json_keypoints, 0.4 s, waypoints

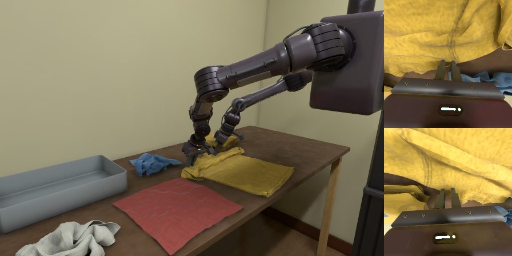R 631 -29 817, 33 18 -93, -45 89 1, 13. L 605 181 817, 37 -5 -93, 12 99 0, 14. Base. Camera -195 935 1271, 70 -67 -25, -69 -73 2
{"right": {"points": [591.5, -50.5, 928.5, 639.0, -44.0, 817.2, 624.0, -14.6, 817.5]}, "left": {"points": [560.2, 186.1, 928.5, 606.9, 197.3, 817.2, 602.8, 164.0, 817.2]}, "base": [0.0, 0.0, 0.000]}

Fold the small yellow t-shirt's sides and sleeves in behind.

{"right": {"points": [611.6, -44.9, 927.2, 659.0, -38.4, 815.9, 644.0, -9.0, 816.1]}, "left": {"points": [579.4, 190.5, 927.3, 626.1, 201.7, 816.0, 622.0, 168.4, 816.0]}}
